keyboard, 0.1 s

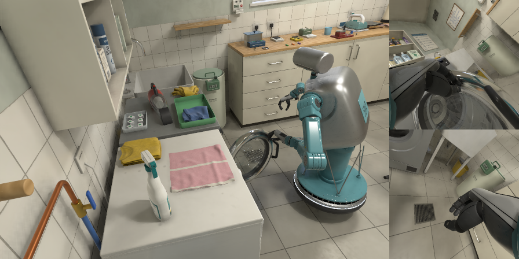R 654 985 1758, 1 100 -1, -81 2 58, 24, tips 15 27 125, 21 66 125, 4 66 125. L 432 984 1352, -48 70 53, 47 71 -52, 0, tips 15 -42 124, 22 -51 125, 4 -50 125. Base. Camera 1555, -6 53 84, 99 10 0

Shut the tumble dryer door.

L> a3 w9 q1
